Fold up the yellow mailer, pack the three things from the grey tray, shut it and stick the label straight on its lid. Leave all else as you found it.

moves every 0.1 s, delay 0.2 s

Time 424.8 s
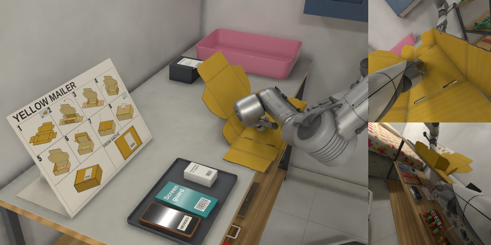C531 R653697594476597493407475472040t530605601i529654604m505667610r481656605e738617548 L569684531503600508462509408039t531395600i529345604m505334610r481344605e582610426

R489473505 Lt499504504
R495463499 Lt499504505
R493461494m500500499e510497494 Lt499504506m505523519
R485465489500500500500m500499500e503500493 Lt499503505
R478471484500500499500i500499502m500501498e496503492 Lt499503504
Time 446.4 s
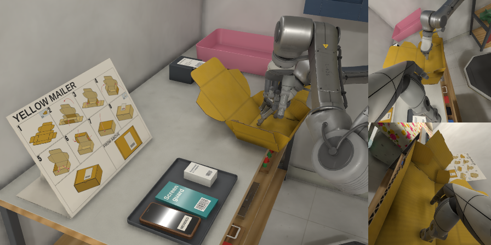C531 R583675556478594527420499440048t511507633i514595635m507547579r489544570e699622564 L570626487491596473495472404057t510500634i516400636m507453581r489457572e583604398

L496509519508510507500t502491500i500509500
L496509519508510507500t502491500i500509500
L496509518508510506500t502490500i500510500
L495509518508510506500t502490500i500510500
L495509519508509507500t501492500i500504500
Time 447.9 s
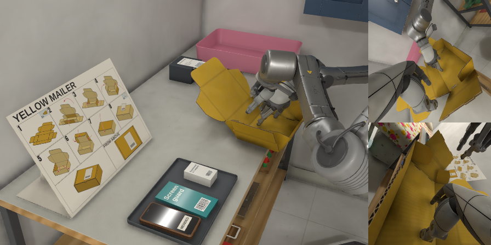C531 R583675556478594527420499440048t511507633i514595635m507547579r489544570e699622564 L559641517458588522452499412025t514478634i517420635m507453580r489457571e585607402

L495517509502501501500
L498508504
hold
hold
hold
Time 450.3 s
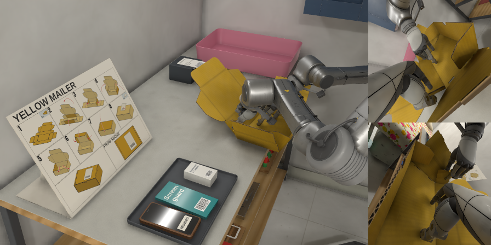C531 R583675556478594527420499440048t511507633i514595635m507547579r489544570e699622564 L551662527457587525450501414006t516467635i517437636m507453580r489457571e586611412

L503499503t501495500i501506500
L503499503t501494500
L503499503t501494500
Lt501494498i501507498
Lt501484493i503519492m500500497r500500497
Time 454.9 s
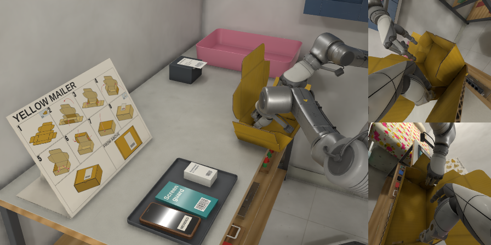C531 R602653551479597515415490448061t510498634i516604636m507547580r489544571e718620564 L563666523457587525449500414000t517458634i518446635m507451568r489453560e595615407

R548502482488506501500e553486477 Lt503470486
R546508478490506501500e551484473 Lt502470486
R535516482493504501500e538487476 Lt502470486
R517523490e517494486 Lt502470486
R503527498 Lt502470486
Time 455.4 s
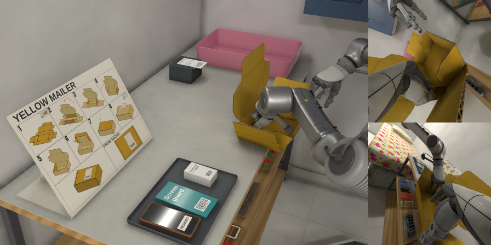C531 R624654542478597499411479459062t510498634i516604636m507547580r489544571e744613552 L563666523457587525449500414000t517458634i518446635m507451568r489453560e595615407

R497526501 Lt502470486
R493519504 Lt502470486
R486509508 Lt502470486
R482503511 Lt502470486
R482500510 Lt502470486
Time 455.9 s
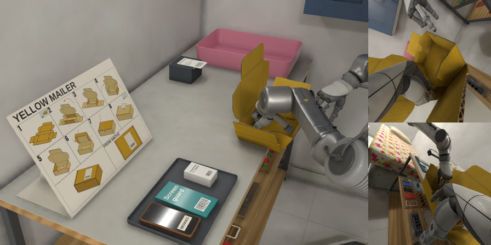C531 R623667542478597498411479460062t510498634i516604636m507547580r489544571e742614553 L563666523457587525449500414000t517458634i518446635m507451568r489453560e595615407

R483500510 L496501501500499500500t502470486
R482499512500499500500i499501499 L489501504500498500500t502470486
R480499514500497500500i499502499 L483501507500497499500t502470486
R478499515500497500500 L479502508500497499500t502470486
R478499514500497500500 L479502509500497500500t502470486
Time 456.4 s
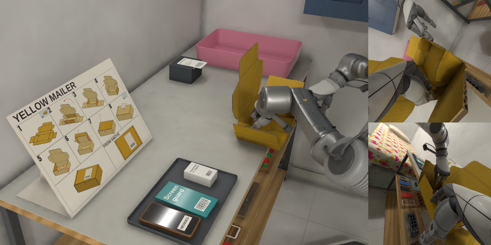C531 R613667548478598497412479458061t510498634i516603635m507547580r489544571e732616561 L560666524457587525452500413000t517458634i518446635m507451568r489453560e594615409

R478499513500497500500i500502500 L480501508499497500500t502470486
R479499513500497500500e476500519 L480501508499496500500t502470486e496500515
R479499513500497500500e476499518 L480502508500496500500t502470486
R484499511500497500500e481498514 L485502506t502470486
R492499505e490499508 L492502503t502470486
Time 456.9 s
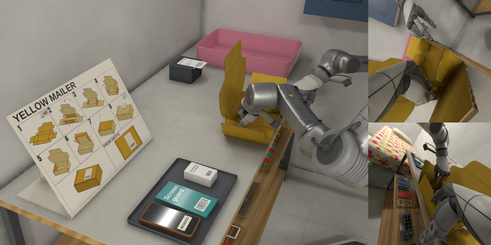C531 R603667555478598496414479454062t510498634i516605635m507547580r489544571e719616572 L550666528455587522456500410000t517458634i518446635m507451568r489453560e590614416

R503494500 Lt502470486
R514486496 Lt502470486
R519475500i500499500 Lt502470486
R515465509499501500500 Lt502470486
R510465519495503499500 Lt502470486
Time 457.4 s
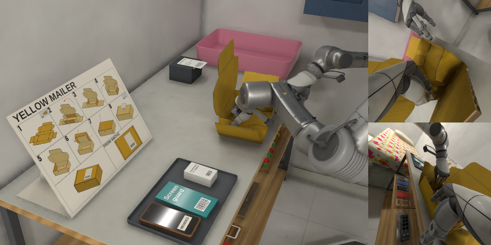C531 R603663556479598495415479452062t510498634i516606635m507547580r489544571e722614574 L547666529455587522457500410000t517458634i518446635m507451568r489453560e589614417

R505470527491506499500 Lt502470486
R503477531487508498500 Lt502470486
R501481533486509498500e503485520 Lt502470486
R501484534485510497500e502487517 Lt502470486
R502487534485510497500 Lt502470486
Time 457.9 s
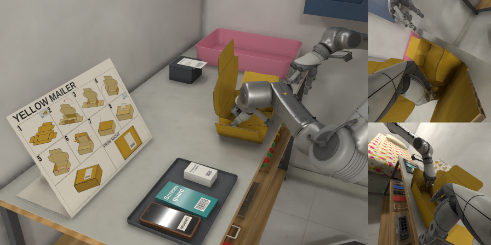C531 R606647570480596482410474465062t510498634i516604635m507547580r489544571e725606586 L547666529455587522457500410000t517458634i518446635m507451568r489453560e589613417

R503492535486510498500 Lt502470486
R503499536486510498500 Lt502470486
R504504536486510498500 Lt502470486
R505505536486510498500 Lt502470486
R505506535486509497500 Lt502470486
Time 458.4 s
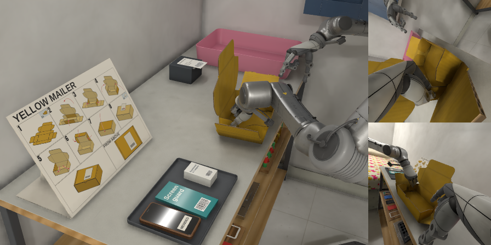C531 R607644586479590462405473487062t510498634i516605635m507547580r489544571e726600593 L547666529455587522457500410000t517458634i518446635m507451568r489453560e589613417

R505506533486509497500 Lt502470486i507532482
R503505525489507498500 Lt502470486
R502502514495504499500 Lt502470486
R501500504499502500500 Lt502470486
Lt501470486
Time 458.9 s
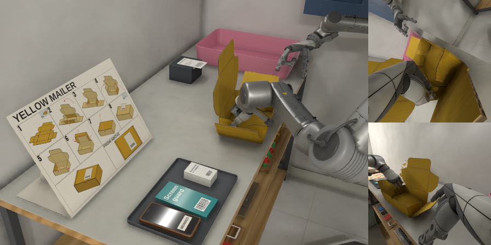C531 R609647603476580445403476508062t510498634i516605635m507547580r489544571e724599595 L547666529455587522457500410000t517458634i518446635m507451568r489453560e589613417

Lt501470486
Lt501470486
Lt501470486
Lt501470486
Lt501470486
R499499498 Lt501470486
Lt501470486
Lt501470486
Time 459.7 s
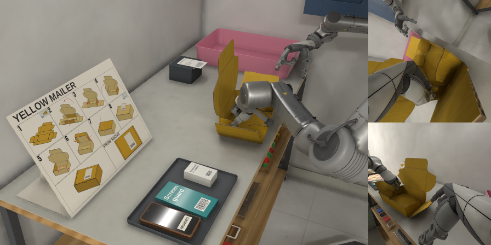C531 R609647603475580446403476508062t510498634i516605635m507547580r489544571e725599595 L547666529455587522457500410000t517458634i518446635m507451568r489453560e589613417

Lt501470486
Lt501470486
R499500500500499500500t500503500i500498500 Lt501470486
R493508507500496500500t501506500i500495500 L500502498t501470486
R487516514500493501500i500495500 L501503498t501470486
R484519519500491502500t500502500i500499500 Lt501470486
R485518517500491503500t500508501i500493501m500500499r500500499 Lt501470486
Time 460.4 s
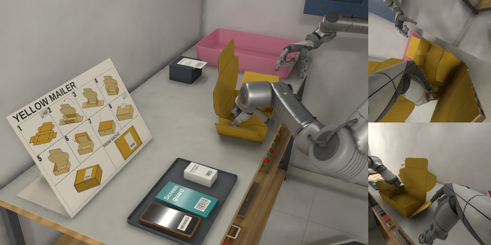C531 R607649605477580445403476505055t511502634i516601635m507547580r489544571e718600597 L547666529455586522457500410000t517458634i518446635m507451568r489453560e589614417

R489516505501494502500t500501500i500498500m500500499r500499500 Lt501470486
R493513493t500504500i500497500r500499500 Lt501470486
R495504482501502499500t500498500i500502500m500500501r500500501 Lt501470486
R494495475500506500500t500498500i500501500 Lt501470486
R493491472500508502500 Lt501470486
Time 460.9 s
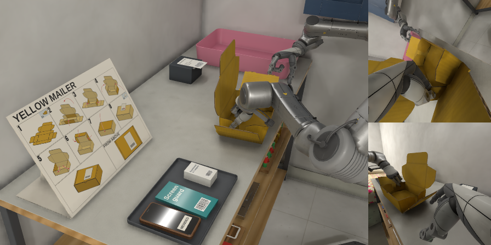C531 R601658608480580443404473495048t511507634i516596636m507547580r489543571e707602597 L547666529455587522457500410000t517458634i518446635m507451568r489453560e590614416

R493492471501509503500 Lt501470486
R492494470501510505500 Lt501470486
R492496470500510507500 Lt501470486
R492498470501510507500 Lt501470486
R492501470501510507500 Lt501470486
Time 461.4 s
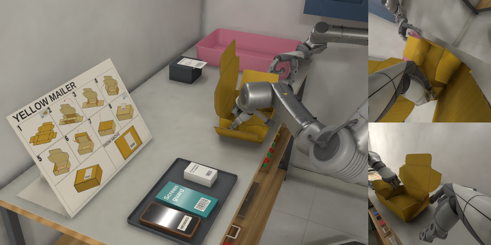C531 R596655592466578447406467511051t511505634i516597636m507547581r489543572e717608587 L547666529455586522457500410000t517458634i518446635m507451568r489453560e590614416

R491503469501511507500 Lt501470486
R491504471502510507500 Lt501470486
R493503477502508506500 Lt501470486
R495502484501506504500 Lt501471486
R497502487501504503500 Lt501471486
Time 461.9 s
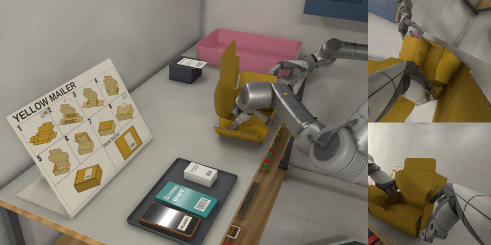C531 R592656579449574457414456526051t511505634i516597636m507547581r489543572e721617569 L547666529455586522457500410000t517458634i518446635m507451568r489453560e590614417

R496502488501503502500 Lt501470486
R496503489501502501500 Lt501470486
R497503490i502501500 Lt501470486
R498503492 Lt501470486
R498502495 Lt501470486
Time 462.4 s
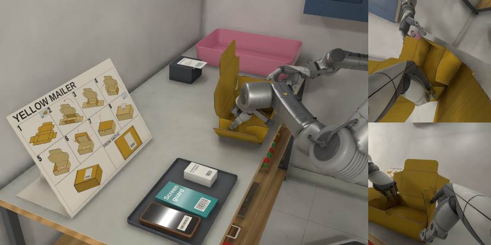C531 R590657574444573461417453530051t511505634i515598635m507547581r489543572e721621559 L547666529455586522457500409000t517458634i518446635m507451568r489453560e590614416

R499501497i502500500 Lt501470486
Lt501470486
Lt501470486
Lt501470486
R499500498t500501500i501497500 Lt500470486
R498501496500500500500t501504500i501493500 Lt500470486
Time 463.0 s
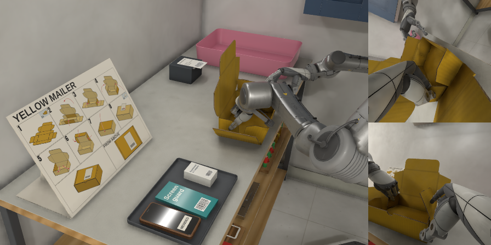C531 R590657573444573461418452531052t511505634i516598635m507547581r489543572e721621558 L547666529455586522458500409000t517458634i518446635m507451568r489453560e590614417

R497501495501502501500t501508500i500490500 Lt500470486
R497502495501499502500t501510500i500488501 Lt500470486
R497502497501496502500t502510500i501486501 Lt500470486
R496503499501494502500t500504500i502493500m500500499r500500499 Lt500470486
R497503499501493502500t500514498i502483498m500500497r500500497 L501502500t500471486
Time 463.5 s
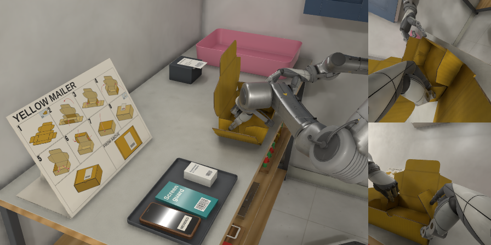C531 R588657572441571461419449530038t513514634i515591636m507547581r489543572e720621559 L547666529455586522458500409000t517458634i518446635m507451568r489453560e590614417

R497502499501495503500t501526495i503472495m500500496r500500497e497491525 Lt500470486
R497501500502496503500t501528494i503470494r500500497 Lt500470486
R496502498503491500500t502525493i504474493m500500497r500500497 Lt500471486
R494502496504485496500t501515497i502487497m500500497r500500497 Lt500471487
R494504494506484491500t499504500i500499501m500500497r500500497 Lt500471487
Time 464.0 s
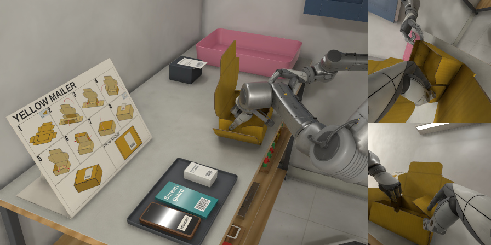C531 R587658571442570458419445520004t516535631i518563631m507547576r489543568e719616572 L547666529455586521458500409000t517458634i518446635m507451568r489453560e590614417

R495506493507486487500t498495502i498508503m500500497r500501497 Lt500471487
R495508492507491484500t498491503i498511504m500500497r500501497 Lt500471487
R494508493507496482500t499497502i499504503 Lt500471487
R495507495507500481500t498491502i498511503m500500505r500499506 Lt500471487
R496507497506501482500t498489501i498514501r500500507 Lt500471487
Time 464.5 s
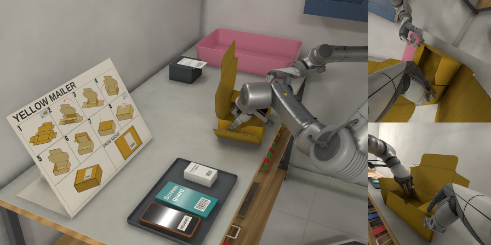C531 R585661568468584457407463498009t516532633i518568634m507547571r489544563e709613581 L547666529455587521458500409000t517458634i518446635m507451568r489453560e590614416

R497505498505502486500t498488500i498517500r500499506 Lt500471487
Rt499493500i498513500m500500502r500500503 Lt500471487
R500500500501500498500i499508500m500500504 Lt500471487
Lt500471487
Ri499501500 Lt500471486
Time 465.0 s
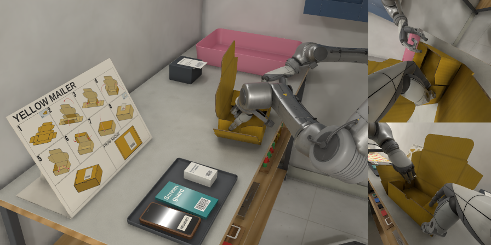C531 R584663567484592463402482498031t514520634i516588635m507547579r489544571e704615579 L547666529455587521458500409000t517458634i518446635m507451568r489453560e590614416

Ri499499500 L501499500500500500500t500471486
Ri500497500 Lt500471487
Ri500496500 Lt500471487
R501499499i500495500 Lt500471487
Ri500494500 Lt500471487
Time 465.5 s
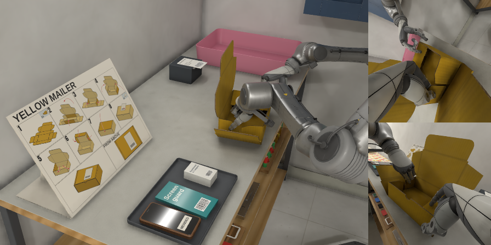C531 R584663568484592463402482498031t513520634i516587635m507547580r489544571e703615579 L547666529454586522458500409000t517458634i518446635m507451568r489453560e590614416

Ri500494500 L500500499t500471487
R500501500500500498500i501494500 L500501499t500471486i507533481
R499502500502501495500 L500502500t500471486
R498503499502501493500i500495500 L500503501t500471487
R499504498 Lt500471487
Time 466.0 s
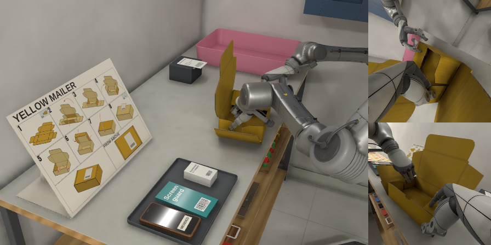C531 R584663568486592464401484498029t513520634i516582636m507547580r489544571e702615579 L547666529454586522458500409000t517458634i518446635m507451568r489453560e590614416

R500504499501500498500 Lt500471487
Ri500498499 Lt500471487
Lt500471487
R501501500 Lt500471487
Ri500499500 Lt499471487
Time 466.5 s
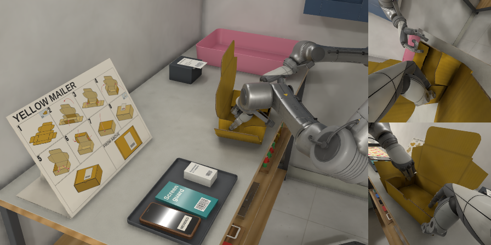C531 R583664567490594466401488498027t514520634i516580635m507547580r489544571e700616579 L547666529454586522458500409000t517458634i518446635m507451568r489453560e590614417

R501501499502501498500t500497500i500502500 Lt499471487
R501499497507503494500t499494500i500507500 Lt499471487
R501498496511503491500t499491500i500512500 Lt499471487
R501497496514501493500i500513500 L499502499t499471487
R501498499513495496500t499495500i499510500 Lt499471487
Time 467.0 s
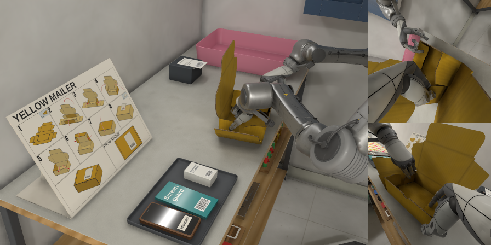C531 R584664567497597477400497500039t512513634i517589635m507547580r489544571e699617576 L547666529454586522458500409000t517458634i518446635m507451568r489453560e590614417

R502499502509488498500i499506500 Lt499471487
R503500505505483498500t500499500 Lt499471487
R503500506503481498500i499500500 Lt499471487
R501499506503480498500i500498500 Lt499471487
R500499506503480498500i500496500 Lt499471487
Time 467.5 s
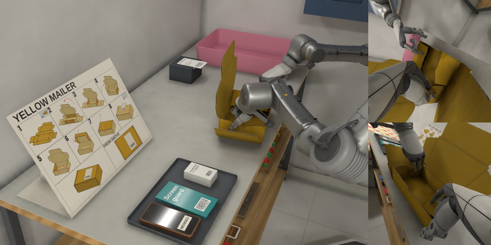C531 R585664569503599490402501479047t512509634i516598635m507547580r489544571e695613584 L547666529454586522458500409000t517458634i518446635m507451568r489453560e590614417

R499499506503480499500i500495500 Lt499471487
R498499505504480499500i500495501 Lt499471487
R497499505504480499500i500494501 Lt499471487
R497499505504480499500 Lt499471487
R497499505503481500500i500495500 Lt499471487
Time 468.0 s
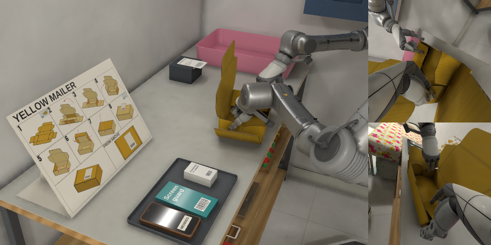C531 R584664572507600500416505446045t512509634i516595636m507547580r489544571e687603596 L547666529454586522458500409000t517458634i518446635m507451568r489453560e590614416

R496499504503481500500 Lt499471487
R497499503503484500500i500496500 Lt499471487
R498499502502491500500i501496500 Lt499471487
Lt499471487
R500500500500499500500 Lt499471487
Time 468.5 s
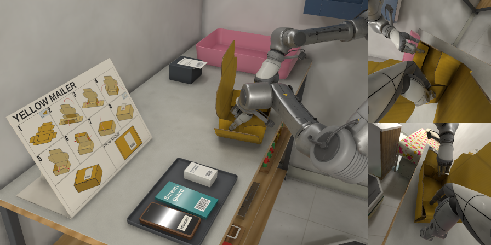C531 R582664574506600507435509424044t512509634i516592636m507547580r489544571e679597602 L547666529455586522458500409000t517458634i518446635m507451568r489453560e590614416

Lt499471487
Lt499471487
Lt499471487
R500500500500498500500i500496500 Lt499471487
R496500499501493499500t501503500i500495500 Lt499471487
R492501499502488499500 Lt499471487
